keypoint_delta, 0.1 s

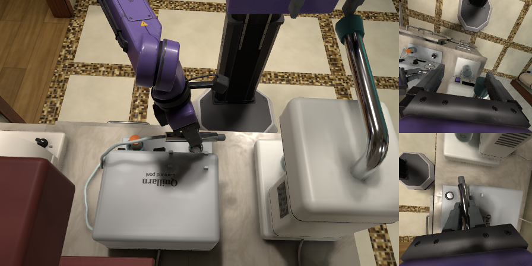R 16 564 287, 31 95 -12, 25 -20 -95, 21. L 244 364 453, 0 100 0, 100 0 6, 94. Camera 784, 5 89 46, 100 -5 0

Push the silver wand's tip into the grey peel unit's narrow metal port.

R533501527467504469470505493 L500500500500500500500500500
